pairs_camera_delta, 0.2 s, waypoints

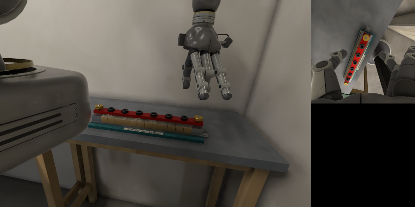R 122 -53 453, -5 94 35, 17 35 -92, 95, tips 0 -60 177, 30 123 159, 0 58 178, -30 124 158. Base. Camera 268, 5 -94 -33

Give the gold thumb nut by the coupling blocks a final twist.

position x=-5 y=-17 z=-5 rotation rx=-0.3 ry=-0.2 rz=+0.2 grip=+4 thumb thumb_x=+0 thumb_y=-2 thumb_z=-1 index index_x=+0 index_y=+2 index_z=-2 middle middle_x=+0 middle_y=+2 middle_z=+0 ring ring_x=+0 ring_y=+1 ring_z=-1 | base forward=+0 left=+0 turn_left=+0.0
